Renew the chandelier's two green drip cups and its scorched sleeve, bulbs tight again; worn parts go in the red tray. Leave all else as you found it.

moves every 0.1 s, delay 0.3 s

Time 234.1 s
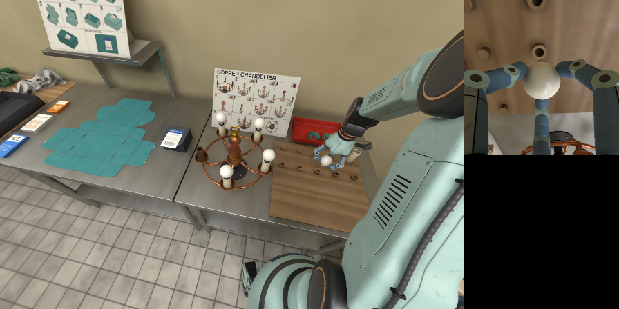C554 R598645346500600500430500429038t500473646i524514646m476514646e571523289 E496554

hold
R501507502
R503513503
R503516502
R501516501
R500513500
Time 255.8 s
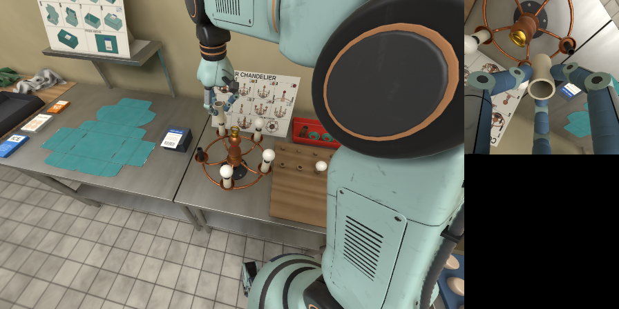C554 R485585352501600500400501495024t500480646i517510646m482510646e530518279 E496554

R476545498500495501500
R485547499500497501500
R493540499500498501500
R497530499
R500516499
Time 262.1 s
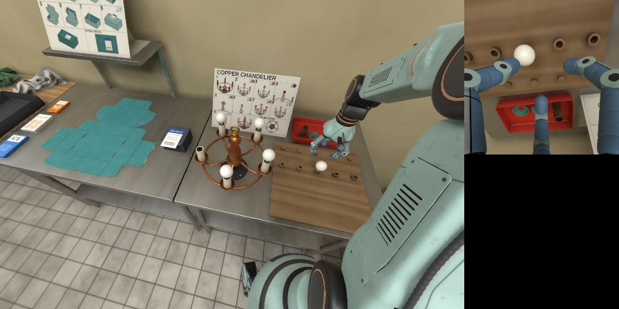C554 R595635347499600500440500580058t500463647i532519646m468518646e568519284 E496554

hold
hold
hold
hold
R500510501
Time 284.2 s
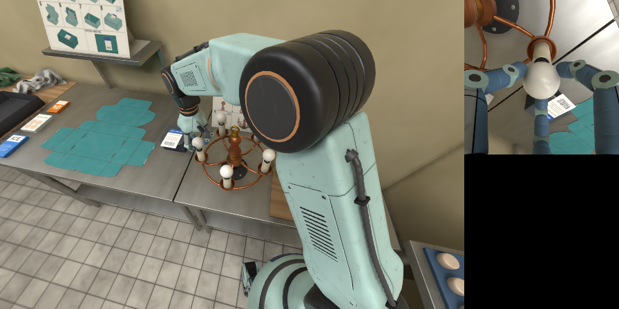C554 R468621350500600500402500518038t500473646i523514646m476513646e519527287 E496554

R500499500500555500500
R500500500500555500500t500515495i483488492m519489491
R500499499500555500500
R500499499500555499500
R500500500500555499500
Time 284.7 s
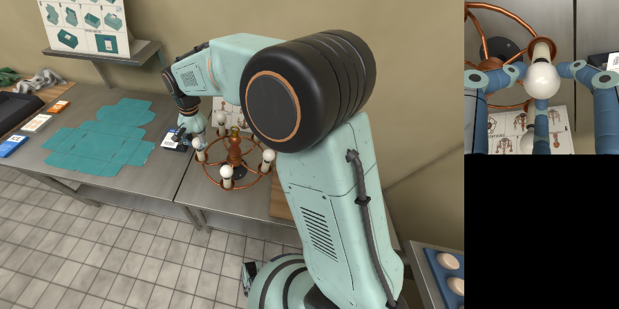C554 R468621350500600500456500590038t500473646i523514646m476513646e519527287 E496554

R500500500501554500500
R500500499501555500500
R500500499500556500500
R500500500500555500500
R500500500500555500500
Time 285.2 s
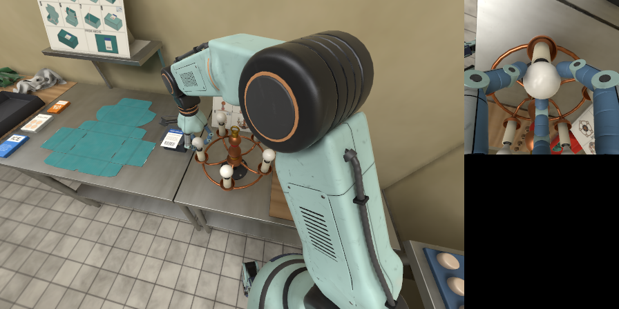C554 R468621350500600500555500584038t500473646i524514646m477514646e519527287 E496554

R500500500500556500500
R500500500501555499500
R500500500501556499500
R500500499500552500500t500511496i486492494m513491494
R500500499500532500500t500504499i495497499m505497499
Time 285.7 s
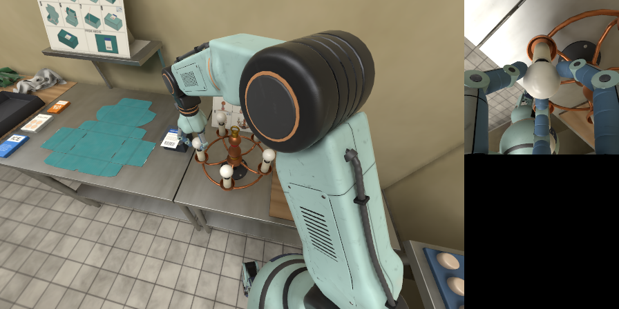C554 R468621350499600500600501496038t500473646i524514646m477514646e519527287 E496554

R500500500500507500500t500499500i501501500m499501500
R500500500500478500500t500497500i503502500m497502500
R500500500500456500500t500496500i503502500m496502500
R500500500500447500500
R500500500499445500500
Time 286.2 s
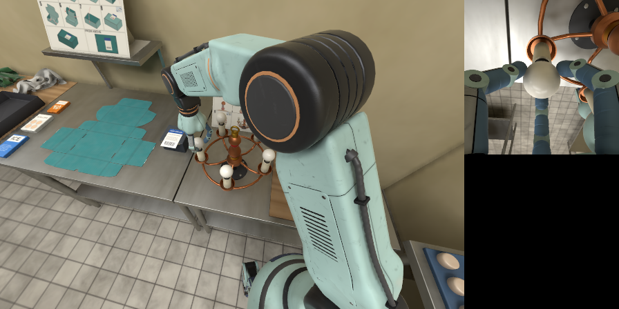C554 R468621350500600500584500446042t500471647i525515647m475514647e519527287 E496554

R500500500499445500500
R500500500500444500500
R500500500500445500500
R500500500499444500500
R500500500499444500500
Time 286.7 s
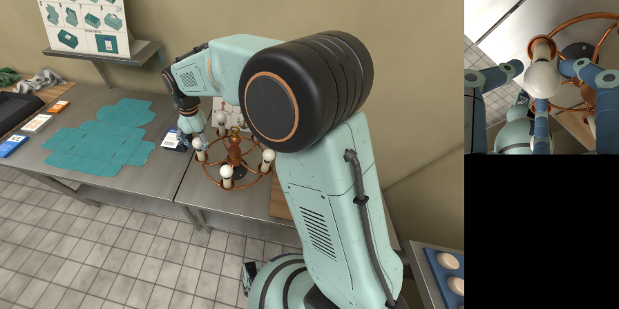C554 R468622350500600500587500550048t500468647i528516647m472516647e519527287 E496554

R500500500499444500500
R500500500500445501500
R500500500500448501500t500506500i496498500m504498500
R500500500500468500500
R500500500500488500500t500506500i496497500m504498500
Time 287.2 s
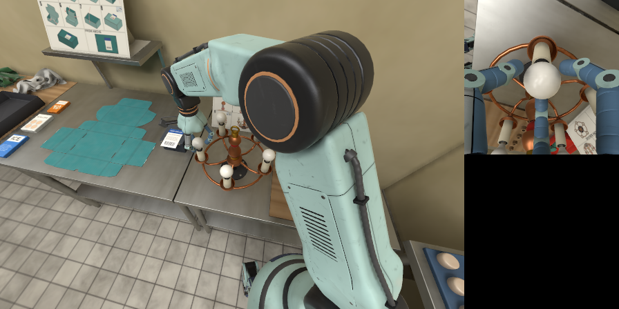C554 R468621350500600500511500599048t500468647i528516647m472516647e519527287 E496554

Rt500501500i499499500m501500500
R500500500500500500500t500506497i493495497m508495497
Rt500512495i485491493m515491493
Rt500516493i480489490m520488490
R500499500500503500500i481489491
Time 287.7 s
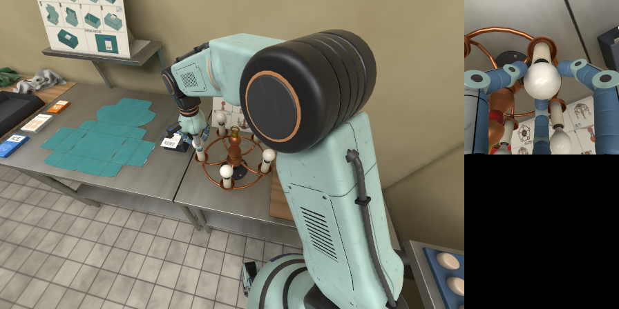C554 R468622350500600500472500596041t500473647i525515647m475515647e519527287 E496554

R500498500500517500500
R500498500500533500500i482490492
R500499500500541500500
R500498500500542500500
R500498500500542500500
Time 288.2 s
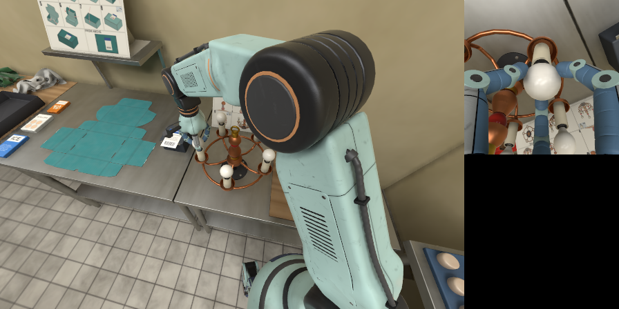C554 R468622350500600500489500599038t500474646i524513646m476514646e519527287 E496554

R500499500501542500500
R500498500501541499500
R500498500500541500500
R500498500500536500500
R501498499500530500500
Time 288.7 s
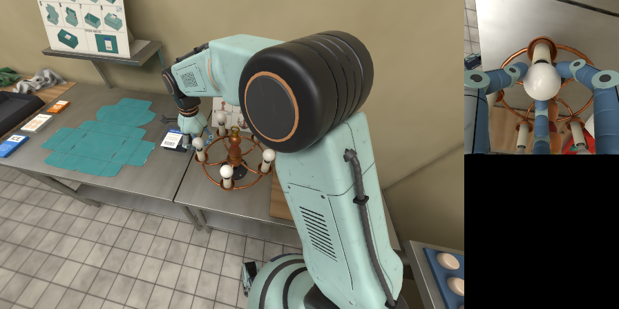C554 R468622350500600500563500578038t500474646i524513646m476514646e519527287 E496554

R501498499500522500500
R501498499500516500500
R500498500500514500500i480492492m517488492
R500498500500514499500
R500498499500514499500
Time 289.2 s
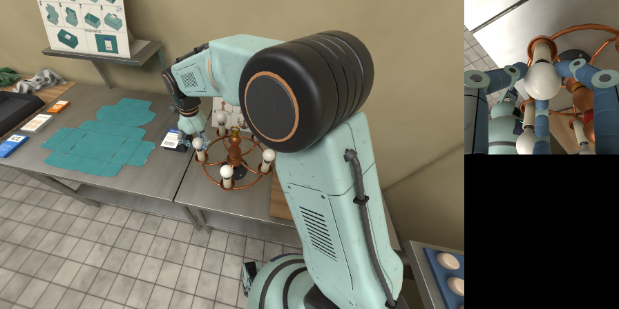C554 R468622350500600500595501530038t500474646i525512646m477515646e519527287 E496554

R500498499500514500500
R501498500500514500500i479493491m516487492
R501498500500513500500
R501498499500510500500
R501498499500507500500
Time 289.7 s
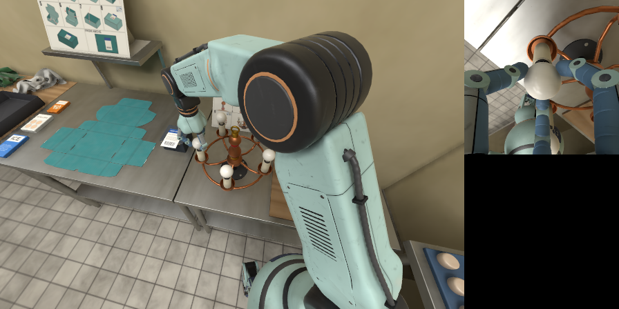C554 R468622350500600500600500507038t500474646i525512646m477515646e519528287 E496554

R500498500500506500500i477495491m515485492
R500500500500500500500
hold
R501499499
Ri477496491m514484492
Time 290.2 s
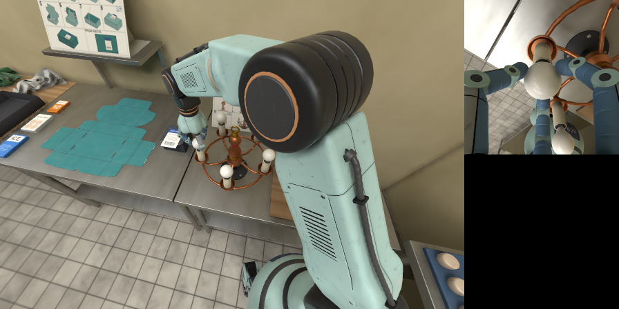C554 R468622350500600500600500495038t500474646i525512646m478516646e519528287 E496554

hold
Rt500513495i480493492m515488493
Rt500506498i490498497m506493497
R500499499500500500500t500499500i500501500m499500500
Rt500498500i502502500m498501500
Rt500500499i499500500m500499500
R500490500t500499500i500501500m499501500
R500477500t500494500i504503500m495503500
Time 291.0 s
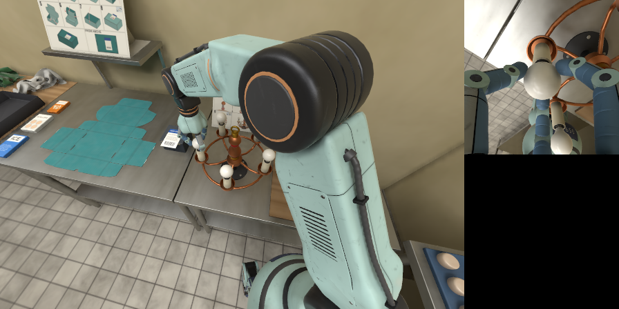C554 R468622350500600500600500497041t500472646i527512647m477516646e519527287 E496554

R501465500t500481500i515510499m483509500
R500459500t500477500i518512500m479510500
R500456500i514510500
R500455500m491504500
R500461500
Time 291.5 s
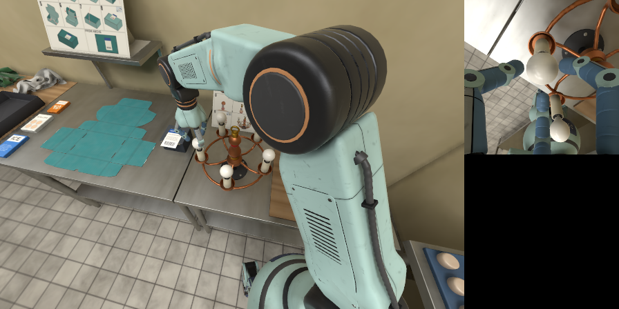C554 R468608350500600500600500497072t500456646i539521647m463523647e521525285 E496554

R500469501
R500480501
R500492500
hold
hold
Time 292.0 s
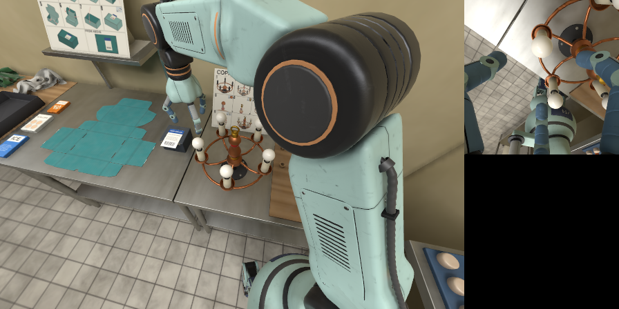C554 R468590350500600500600500497089t500447646i545526647m454527647e522523282 E496554

hold
hold
hold
hold
hold
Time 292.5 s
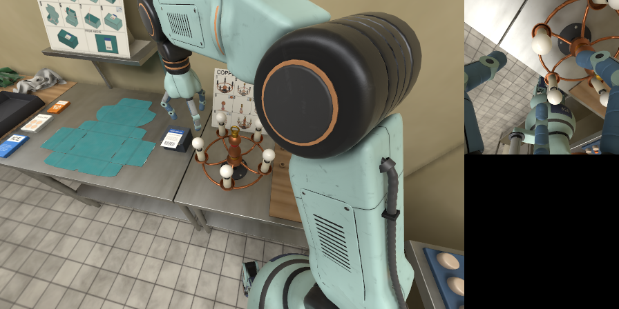C554 R468589350500600500600500497089t500447646i545526647m454527647e522523282 E496554

hold
hold
hold
hold
hold
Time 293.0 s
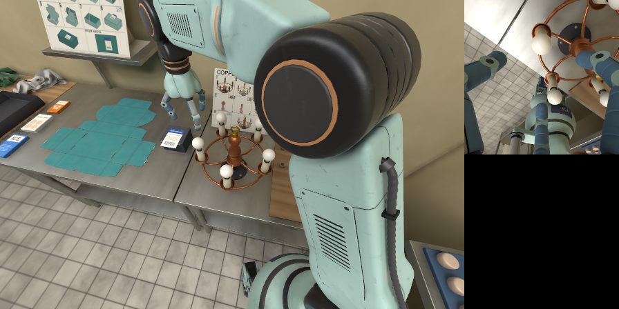C554 R468589350500600500600500497089t500447646i545526647m454527647e522523282 E496554

done
